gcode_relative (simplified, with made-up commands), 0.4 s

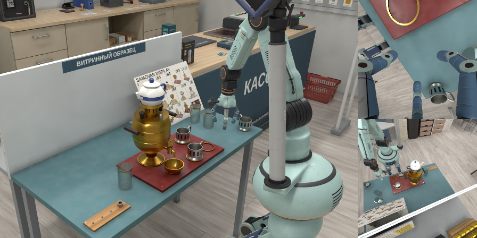R 323 -129 100, 1 1 -100, 57 -82 -1, 81, tips 0 -49 147, 42 25 147, -42 24 147. Base. Camera -483 1224 879, 56 -70 -44, -77 -64 3

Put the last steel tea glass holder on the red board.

G91 G1 X-2.5 Y-97.7 Z0.9 A-0.1 B0.2 C3.3 S81.7
